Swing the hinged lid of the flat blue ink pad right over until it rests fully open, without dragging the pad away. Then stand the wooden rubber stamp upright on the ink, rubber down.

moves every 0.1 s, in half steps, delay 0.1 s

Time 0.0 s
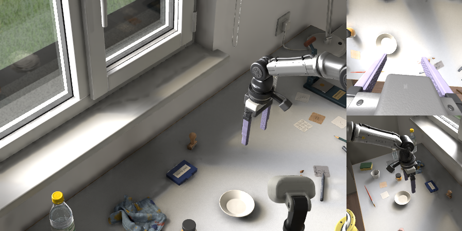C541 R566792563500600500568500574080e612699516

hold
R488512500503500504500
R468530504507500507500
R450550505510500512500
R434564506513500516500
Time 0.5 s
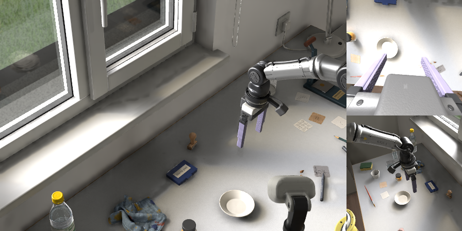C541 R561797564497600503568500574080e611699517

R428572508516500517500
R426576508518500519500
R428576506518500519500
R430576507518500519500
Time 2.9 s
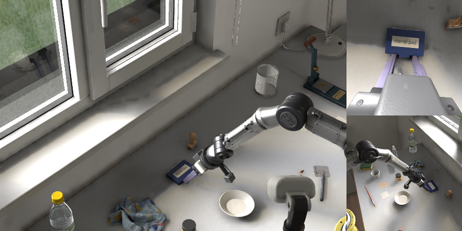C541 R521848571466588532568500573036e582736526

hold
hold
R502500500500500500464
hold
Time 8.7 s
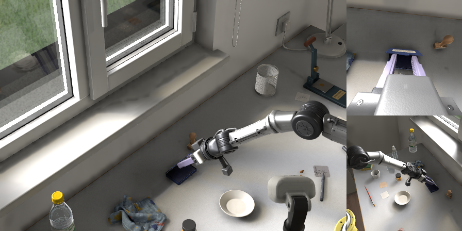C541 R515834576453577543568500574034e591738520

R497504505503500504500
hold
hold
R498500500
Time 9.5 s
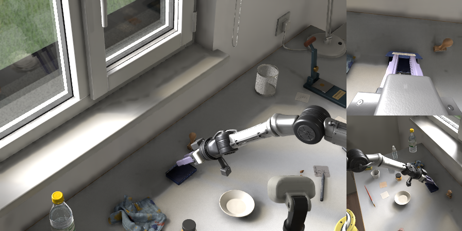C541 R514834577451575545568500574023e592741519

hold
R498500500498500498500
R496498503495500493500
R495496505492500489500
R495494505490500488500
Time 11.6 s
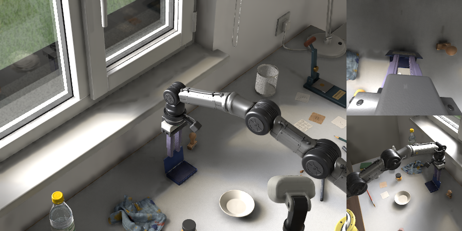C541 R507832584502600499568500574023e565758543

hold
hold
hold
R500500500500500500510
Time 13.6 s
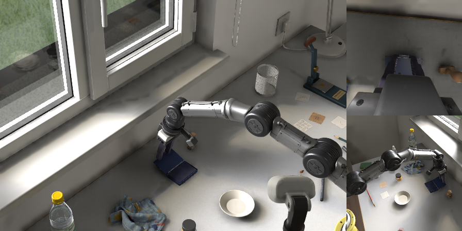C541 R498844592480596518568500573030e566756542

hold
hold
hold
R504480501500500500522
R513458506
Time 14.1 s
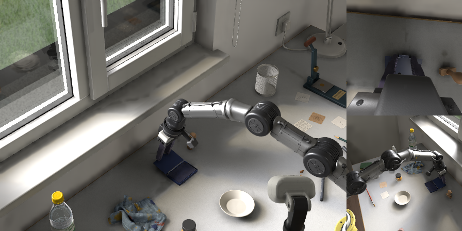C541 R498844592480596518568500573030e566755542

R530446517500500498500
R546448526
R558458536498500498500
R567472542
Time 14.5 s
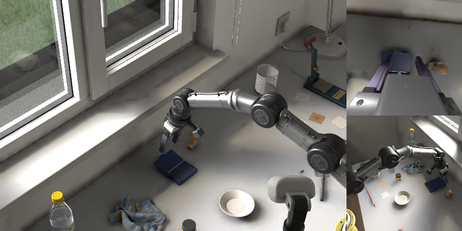C541 R504834596481596518568500573052e570747543

R570488546497500496500
R567496544
R558508536
R542514527
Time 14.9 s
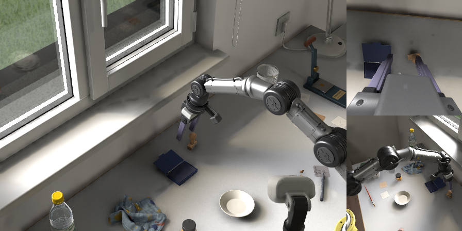C541 R520830606482597517568500573052e580741549

R521512514
hold
R500500500
R500500500
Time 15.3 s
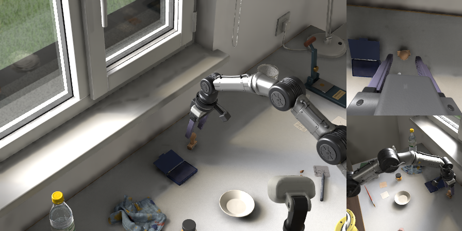C541 R524832609482597517568500573052e581741550

R500502500
R496518503
R493534505
R493538505
R494532503
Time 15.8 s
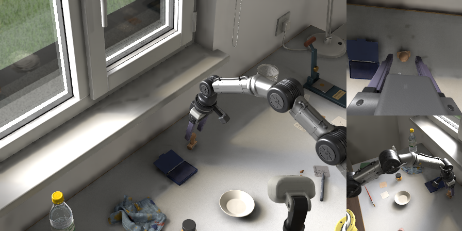C541 R523837610482597517568500573052e580745552

R496522503
R496514503
R498506502
hold
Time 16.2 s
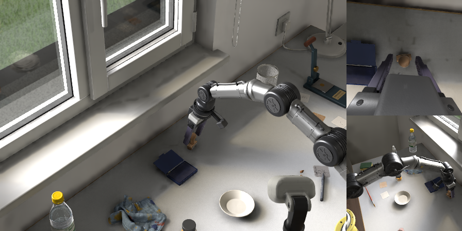C541 R523841610482597517568500573052e579748553

hold
R500500500500500500460
R500500500500498500460
R500500500500498500460
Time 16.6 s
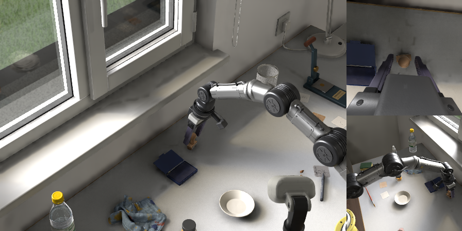C541 R522842610482597517568500573035e579748553

R500500500500500500472
hold
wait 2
R500498500
R499488496
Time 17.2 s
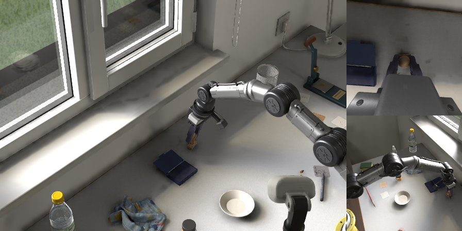C541 R523841610482597517568500574024e579748553

R498472488
R490462471
R484462446
R480470428
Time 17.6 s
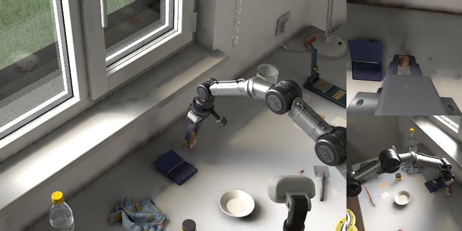C541 R521835606482597517568500574024e579743550

R478480419
R476492417
R476504415498500498500
R480512426
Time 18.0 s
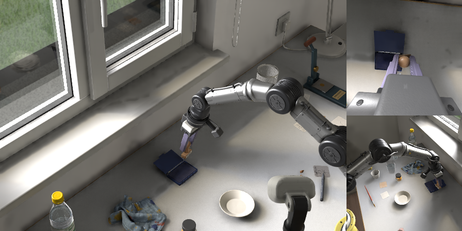C541 R516832586482597517568500573024e576733538

R485522444
R492520467
R497512486
hold
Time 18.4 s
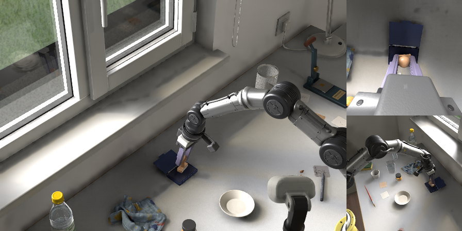C541 R514836578483597516568500573024e574733534

hold
hold
R500508500
R500516500
R500516500
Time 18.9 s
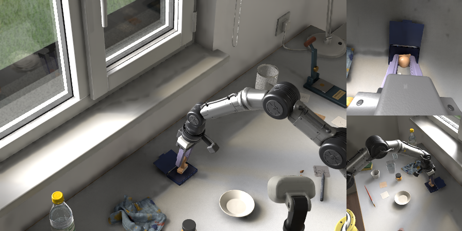C541 R514838578483597516568500573024e574734534

R498510500
hold
hold
R500502500500500500528
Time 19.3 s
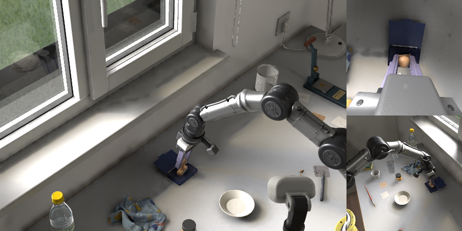C541 R513839578483597516568500573024e573735535

hold
hold
hold
hold
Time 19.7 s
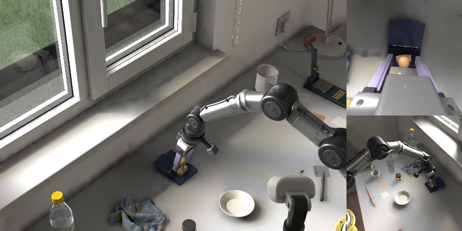C541 R514839578483597516568500573052e573735535

hold
R500496500
R504482497
R507460493
R512430490
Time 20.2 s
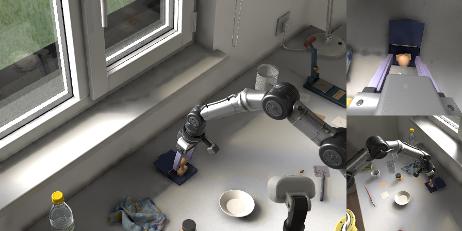C541 R514835577483597516568500573052e575732533

R515410485
R514418487
R510440490
R505470495
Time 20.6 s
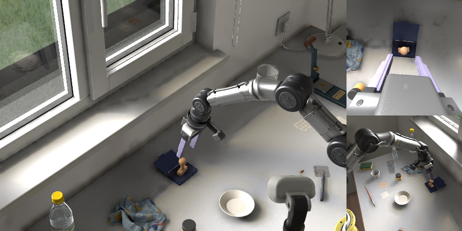C541 R517818574482597516568500573052e581721529

hold
R500500500
hold
hold
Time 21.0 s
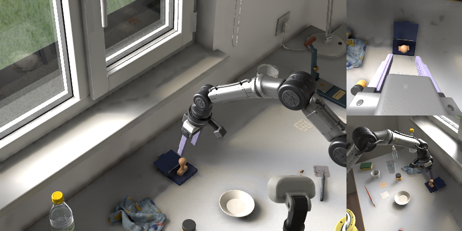C541 R517817574483597516568500573052e581721529

hold
hold
hold
hold
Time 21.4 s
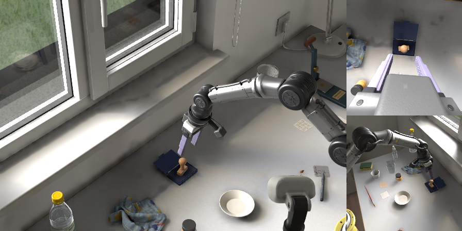C541 R517817574483597516568500573052e581721529

hold
hold
hold
hold
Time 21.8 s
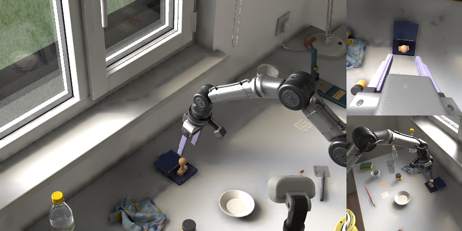C541 R517817574483597516568500573052e581721529

done
